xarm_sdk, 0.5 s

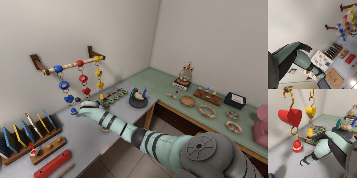R 655 -220 83, 63 13 -76, 22 -98 2, 78, tips 13 -6 105, 18 86 105, 3 84 106. L 392 201 635, 0 0 -100, -100 0 0, 81, tips 13 10 103, 18 -89 104, 3 -89 105. Base. Head -41 31. Camera 120 -59 601, 58 -57 -58, -66 -75 7
right.set_servo_cartesian([655.1, -220.3, 82.7, 178.7, -40.2, 13.4])
right.set_gripper_position(826)
right.move_thumb(12.6, -5.7, 104.5)
right.move_index(17.7, 85.9, 105.2)
right.move_middle(3.4, 84.4, 105.8)
left.set_servo_cartesian([391.5, 200.9, 634.5, 179.9, -0.1, -90.0])
left.set_gripper_position(850)
left.move_thumb(12.7, 10.3, 103.3)
left.move_index(17.8, -89.0, 104.3)
left.move_middle(3.4, -89.5, 105.3)
base.move(0.0, 0.0, 0.0)
head.move(-41.3, 30.9)

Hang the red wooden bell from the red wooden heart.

right.set_servo_cartesian([591.2, -230.8, 104.8, 178.6, -40.1, 13.3])
right.set_gripper_position(850)
right.move_thumb(12.6, -10.7, 103.7)
right.move_index(17.6, 89.0, 104.5)
right.move_middle(3.5, 89.8, 105.7)
left.set_servo_cartesian([390.9, 200.9, 634.7, 179.9, -0.1, -90.0])
base.move(0.0, 0.1, 0.0)
head.move(-41.2, 30.9)
